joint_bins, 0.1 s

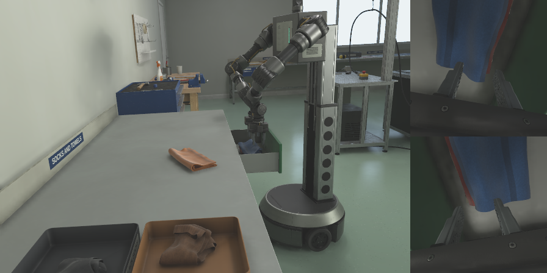R joints 53 7 -120 88 -54 -35 89, 302 -79 712, 0 0 -100, 99 -17 0, 48. L joints 56 10 -121 87 -51 -32 65, 335 103 713, 0 0 -100, -99 17 0, 48. Torso joints 868. Base. Camera 1005 1966 1321, -18 -95 -27, -98 20 -5

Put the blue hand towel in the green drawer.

129 128 128 127 128 129 127 112 128 128 128 128 128 128 127 111 128 128 128 128
